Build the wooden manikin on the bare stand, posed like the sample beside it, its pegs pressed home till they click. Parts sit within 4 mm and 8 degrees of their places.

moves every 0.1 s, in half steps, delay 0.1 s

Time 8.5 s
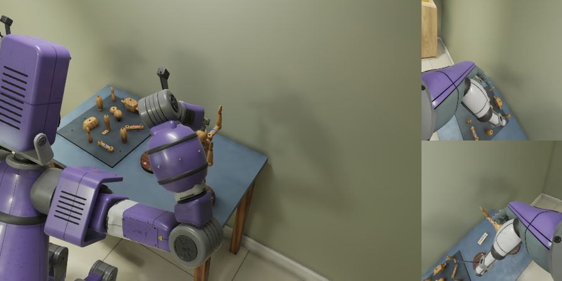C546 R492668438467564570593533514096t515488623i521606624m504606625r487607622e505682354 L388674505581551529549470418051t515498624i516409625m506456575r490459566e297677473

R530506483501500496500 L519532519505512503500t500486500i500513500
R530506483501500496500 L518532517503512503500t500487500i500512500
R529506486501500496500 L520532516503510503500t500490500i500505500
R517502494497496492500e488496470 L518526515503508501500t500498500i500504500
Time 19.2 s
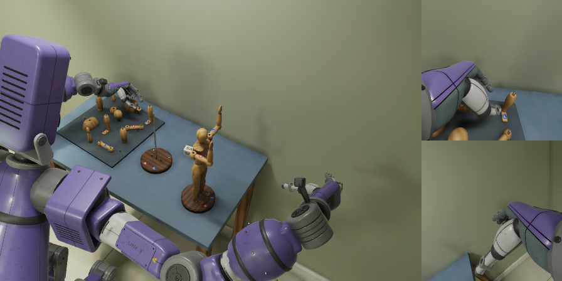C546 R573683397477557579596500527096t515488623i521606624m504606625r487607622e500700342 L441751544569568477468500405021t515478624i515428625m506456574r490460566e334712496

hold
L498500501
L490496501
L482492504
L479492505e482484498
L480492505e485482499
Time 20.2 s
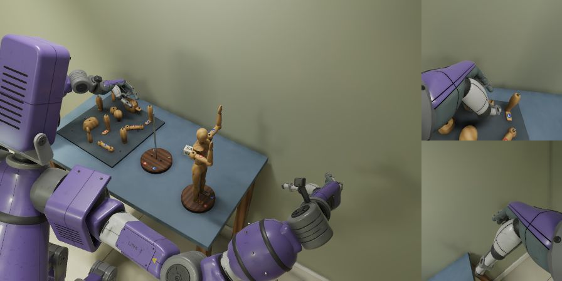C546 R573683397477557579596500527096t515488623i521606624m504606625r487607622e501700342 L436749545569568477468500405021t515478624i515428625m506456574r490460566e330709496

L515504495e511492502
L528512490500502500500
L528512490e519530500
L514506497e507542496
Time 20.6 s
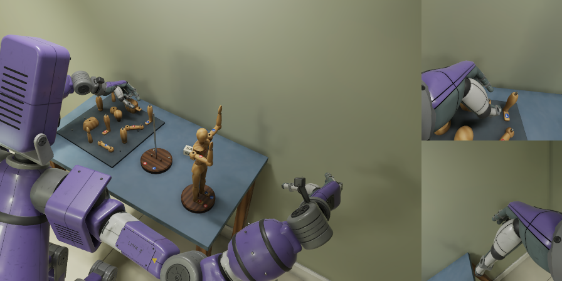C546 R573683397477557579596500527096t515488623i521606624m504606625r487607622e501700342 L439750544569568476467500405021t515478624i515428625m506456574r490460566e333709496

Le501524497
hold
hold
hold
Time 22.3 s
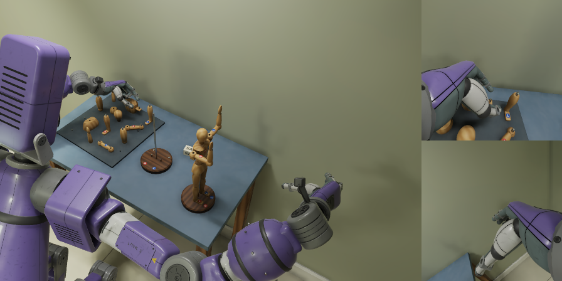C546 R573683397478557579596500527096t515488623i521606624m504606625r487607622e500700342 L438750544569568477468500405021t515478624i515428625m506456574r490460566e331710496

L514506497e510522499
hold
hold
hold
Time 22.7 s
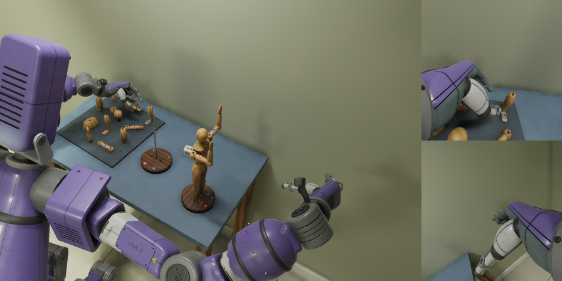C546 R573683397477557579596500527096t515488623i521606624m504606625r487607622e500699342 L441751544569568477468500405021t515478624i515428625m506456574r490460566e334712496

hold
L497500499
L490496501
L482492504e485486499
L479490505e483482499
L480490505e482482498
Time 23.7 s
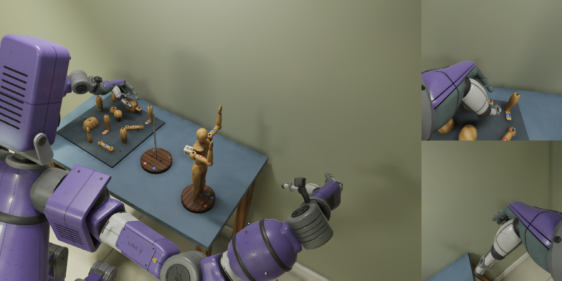C546 R573683397477557579596500527096t515488623i521606624m504606625r487607622e500699342 L436749545569568477468500405021t515478624i515428625m506456574r490460566e330708496

L489478499e489480499
L478454499e478460497
L463428498501498497500
L453420493500494494500
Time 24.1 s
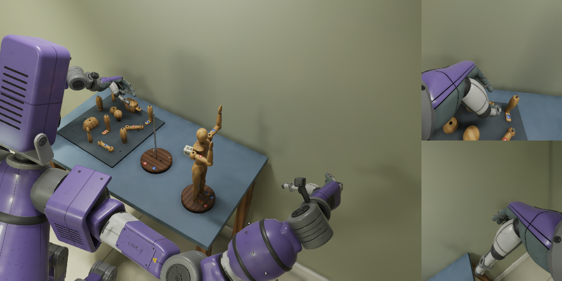C546 R573683397477557579596500527096t515488623i521606624m504606625r487607622e501700342 L432740544570568477469501405021t515478624i515428625m506456574r490460566e326702495

L440426486498486488500
L432442481499478484500e420486468
L427450476499472479500e413502460
L428454476499472477500e418516458
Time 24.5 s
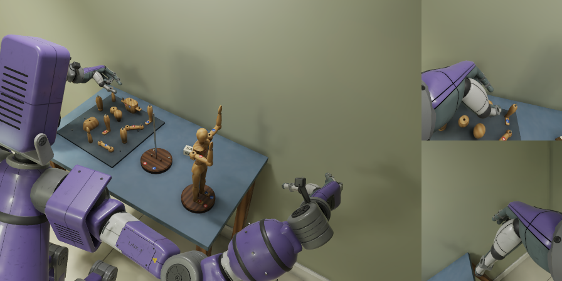C546 R573683397477557579596500527096t515488623i521606624m504606625r487607622e501700342 L421728542578561487481503402021t515478624i515428625m506456574r490460566e314698490

L430454475499472477500
L428456476499470477500
L428454476499470477500
L428454476499472477500
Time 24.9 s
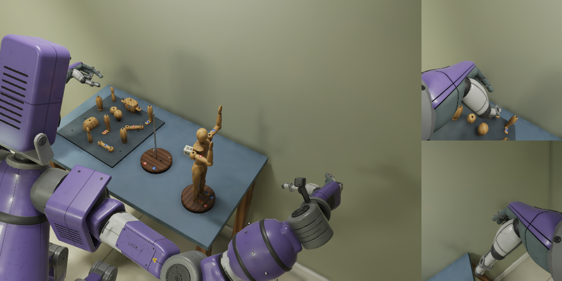C546 R573683397477557579596500527096t515488623i521606624m504606625r487607622e501700342 L405717537588547505504504400021t515478624i515428625m506456574r490460566e297701480

L433456476499474479500
L435458478497474480500
L446464483498478482500
L462474488500484487500
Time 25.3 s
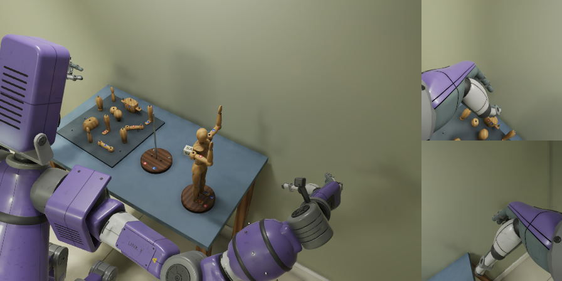C546 R573683397477557579596500527096t515488623i521606624m504606625r487607622e501700342 L391708532592533523523501403021t515478624i515428625m506456574r490460566e286703469

L481488494500492494500
hold
L500500500
hold
hold
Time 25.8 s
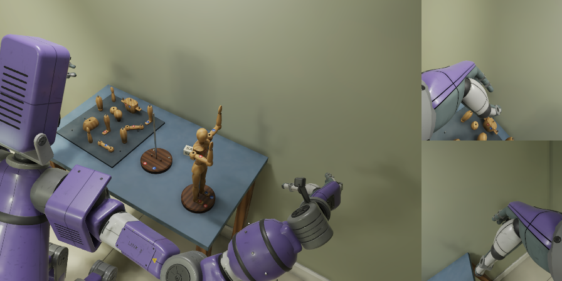C546 R573683397477557579596500527096t515488623i521606624m504606625r487607622e500700342 L388705531592529527528500404021t515478624i515428625m506456574r490460566e283702465

L500502500497500499500
hold
L501502497494500496500
L501502496491500492500e499492498
L501504496487500492500
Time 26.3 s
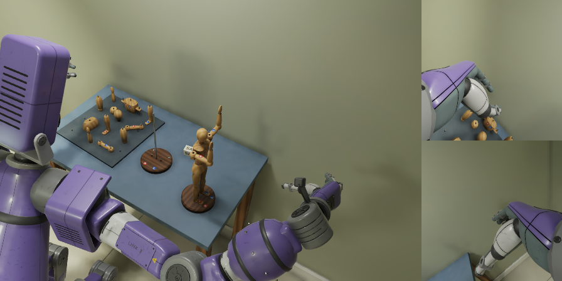C546 R573683397477557579596500527096t515488623i521606624m504606625r487607622e500700342 L388705531592528527529498404021t515478624i515428625m506456574r490460566e283702465

L501504496484500491500
L500508494481500487500e497492497
L499506492478500484500e496488495
L499506490473500484500e494488496
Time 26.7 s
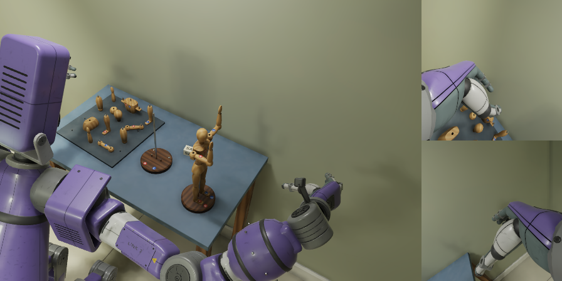C546 R573683397477557579596500527096t515488623i521606624m504606625r487607622e500699342 L388706530594523523528482406021t515478624i515428625m506456574r490460566e282700464

L499506490470498481500e496492495
Re500498500 L497506491467496477500e495490491
L497506491464496476500e497490491
Re504504505 L496504489461496473500e493490492
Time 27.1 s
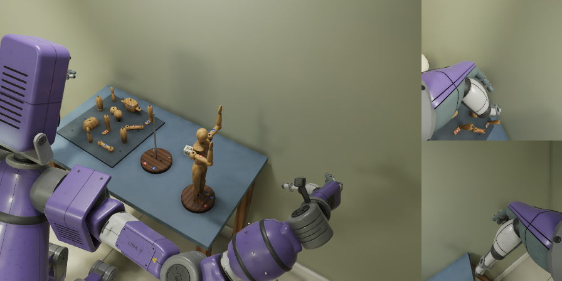C546 R573683397477557579596500527096t515488623i521606624m504606625r487607622e500699342 L388707527597513521525458413021t515478624i515428625m506456574r490460566e281698462

L496502489458494470500e494490487
L494502489456492469500e493492485
L492500490452492465500e492492484
L492500488449490462500e492494484
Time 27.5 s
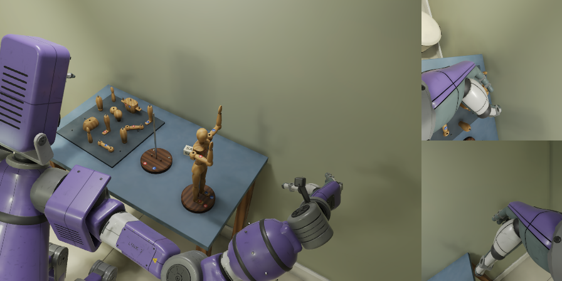C546 R573683397477557579596500527096t515488623i521606624m504606625r487607622e501700342 L387707525597497524515429431021t515478624i515428625m506456574r490460566e280696460

L492498490447488461500e490496484
L490496491446488459500e492498484
L489494493443486456500e492500482
L489492493440486455500e492500482
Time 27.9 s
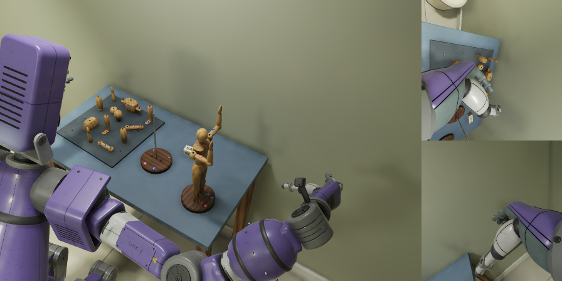C546 R573683397477557579596500527096t515488623i521606624m504606625r487607622e501700342 L384706523591480537494407465021t515478624i515428625m506456574r490460566e278696456

L491492492437486452500e495502485
L492490494437484450500e493506485
L490490495434484448500e495508485
L490488497431484447500e496510487
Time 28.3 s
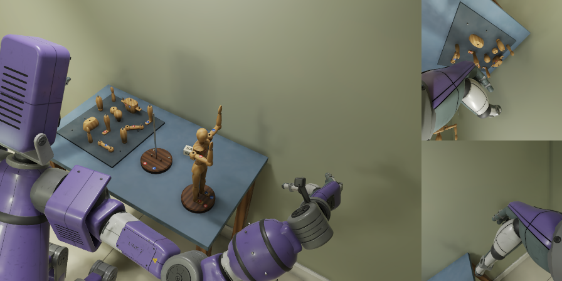C546 R573683397477557579596500527096t515488623i521606624m504606625r487607622e501700342 L382704523578471556465406501021t515478624i515428625m506456574r490460566e276697454

L493486498431486447500e496510489
L495488497428486444500e497514491
L496488499426488443500e497516492
L496490499428490444500
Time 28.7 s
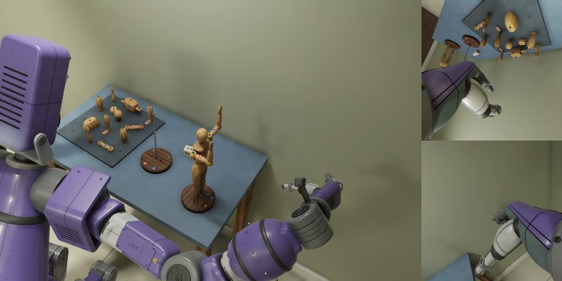C546 R573683397477557579596500527096t515488623i521606624m504606625r487607622e501700342 L380701523559478578429439536021t515478624i515428625m506456574r490460566e275699452

L498490501426490443500
L500488500426492445500
L503490501425492445500
L503492501425494445500e501512502
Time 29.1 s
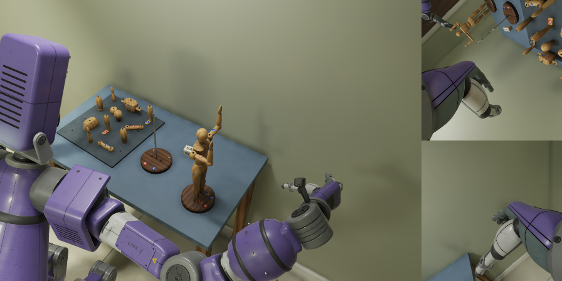C546 R573683397477557579596500527096t515488623i521606624m504606625r487607622e500700342 L379700524547505588412506547021t515478624i515428625m506456574r490460566e275702451

Re504508505 L507494502425496447500e503518508
Re501504504 L510492503426498449500e505516509
Re500500500 L511492502426498451500e506514513
L516496505426500451500e509522520
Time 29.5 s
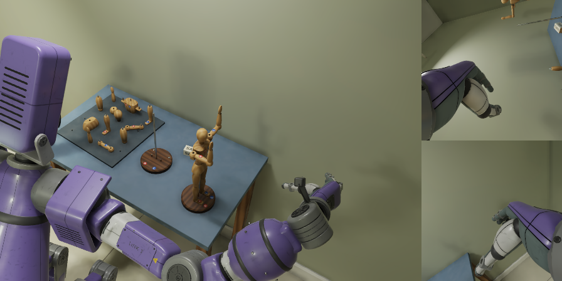C546 R573683397478557579596500527096t515488623i521606624m504606625r487607622e501700343 L380699524550530581421555528021t515478624i515428625m506456574r490460566e275703451

L522496507425500452500e511512526
Re497498499 L526500508412500447500e513504525
L527504506403500444500e512500528
L525504504404500446500e510498522
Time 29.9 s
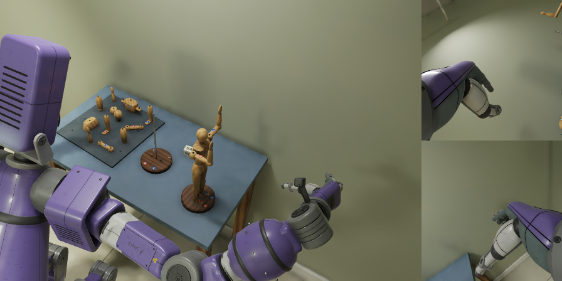C546 R573683397477557579596500527096t515488623i521606624m504606625r487607622e501700342 L383699524563547562444583493021t515478624i515428625m506456574r490460566e277706455

L520504504413500454500e509494520
L513504502429498465500e504490513
L511506501440498472500e506492511
L511508501442498473500e506494511
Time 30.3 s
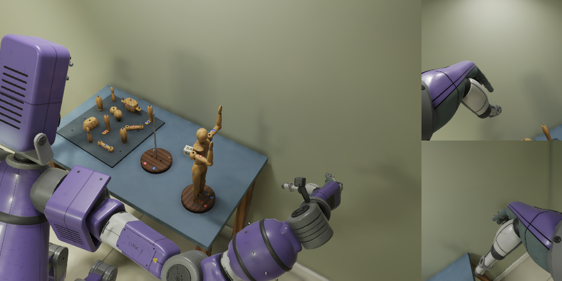C546 R573683397477557579596500527096t515488623i521606624m504606625r487607622e501700342 L387700523579552532472578444021t515478624i515428625m506456574r490460566e278705458

L511510502446496476500e504492511
L511510501446496478500e503490509
L509510501449496481500e503488509
L506510500454496484500e504490507
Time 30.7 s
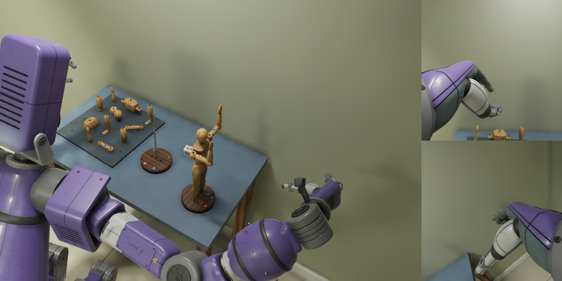C546 R573683397477557579596500527096t515488623i521606624m504606625r487607622e501700342 L390702523588546514486553416021t515478624i515428625m506456574r490460566e280703460

L506508500459494486500e503490508
L504510501462494488500e502492506
L504510499465496489500e502490506
L502510499470496491500e502490506
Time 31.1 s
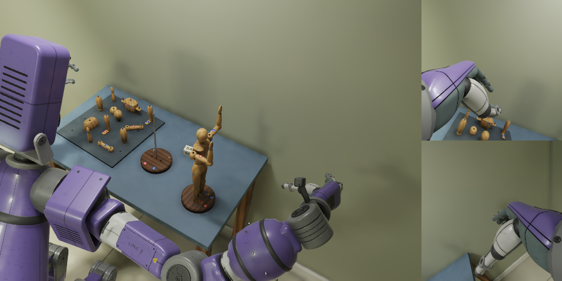C546 R573683397477557579596500527096t515488623i521606624m504606625r487607622e501700342 L391704523592540505493529405021t515478624i515428625m506456574r490460566e280701461

L502506499474494492500e504492505
L502506499477494493500
L502506499479496494500
L500506500484498497500
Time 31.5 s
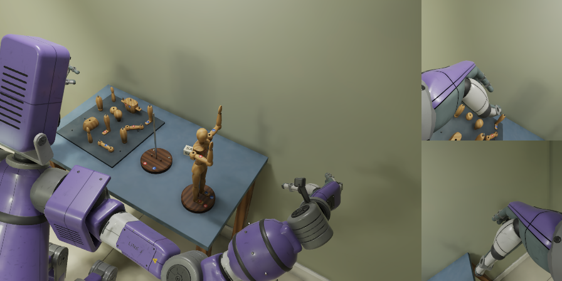C546 R573683397477557579596500527096t515488623i521606624m504606625r487607622e501700342 L392705522594533501498508400021t515478624i515428625m506456574r490460566e281700462

Re500498500 L500504500490498497500e500492500
L500502500493498498500
hold
hold
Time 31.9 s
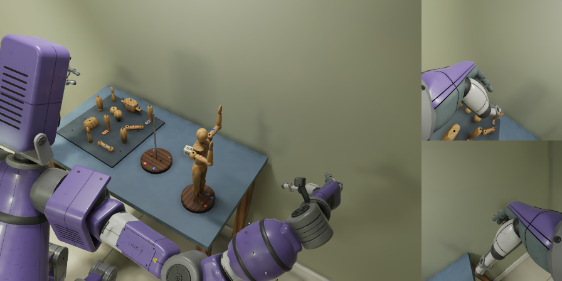C546 R573683397477557579596500527096t515488623i521606624m504606625r487607622e501700342 L392706522595531500499501400021t515478624i515428625m506456574r490460566e281699462

hold
L518514509501506504500t500499500i500501500
L535528518503514509500
L556544528505522515500
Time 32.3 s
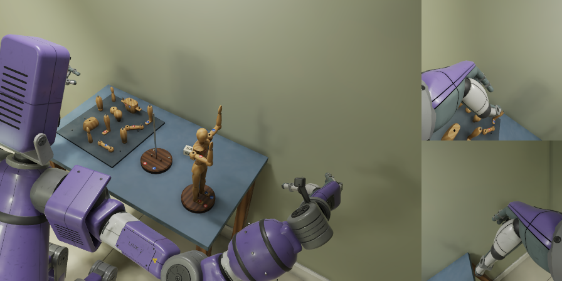C546 R573683397477557579596500527096t515488623i521606624m504606625r487607622e501700342 L394708523594533497497501400020t515478624i515429625m506456574r490460566e283698466

L568554532508526518500
L571558535508528518500
L572558537509528520500e577484565
L572556539511526520500e581520564
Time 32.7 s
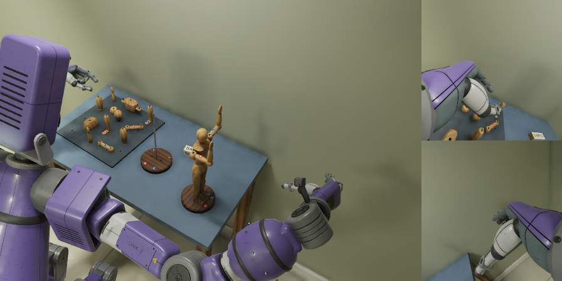C546 R573683397478557579596500527096t515488623i521606624m504606625r487607622e501700342 L408720530587546481477504403020t515477624i515429625m506456574r490460566e298693480

L574560536509526520500e584546560
L575560536509528520500e588552553
L577560535509530520500e598550547
L577560535509530520500
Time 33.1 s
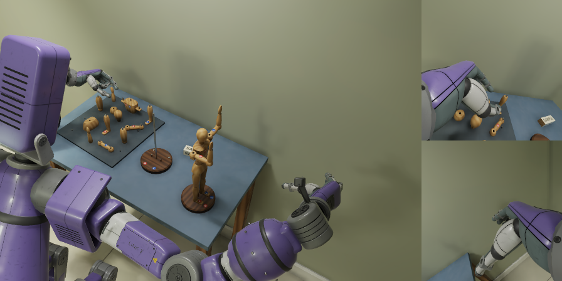C546 R573683397477557579596500527096t515488623i521606624m504606625r487607622e501700342 L423732537574559468457505410020t515477624i515429625m506456574r490460566e317703492

L577562535511528520500
L574558536511526520500
L574558536511526520500
L561546530510522516500
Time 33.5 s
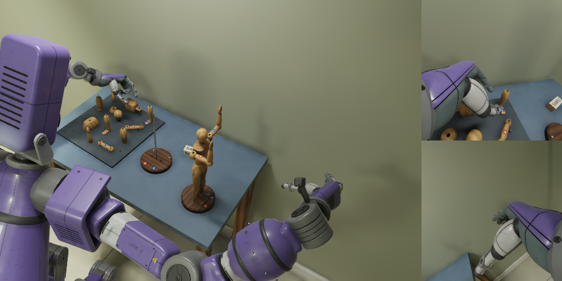C546 R573683397478557579596500527096t515488623i521606624m504606625r487607622e501700342 L437744543558570458440502420020t515477624i515429625m506456574r490460566e336710497

L543536521506516513500
L523520513504508507500
hold
hold
